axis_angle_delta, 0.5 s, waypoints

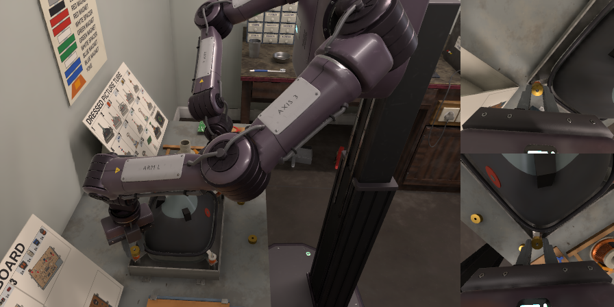R 319 -25 89, 0 -1 -100, 79 -61 0, 22. L 532 209 89, -1 -1 -100, -87 -49 1, 22. Base. Camera 322 775 834, -3 -79 -61, -100 3 2

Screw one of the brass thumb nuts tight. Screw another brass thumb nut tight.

right position: 0.1 0.1 0.0; rotation: 0.00 -0.01 -1.00 58.7; gripper: 1.2
left position: 0.0 -0.1 0.1; rotation: 0.00 -0.01 -1.00 59.3; gripper: 1.2
base: 0.0 0.0 0.0
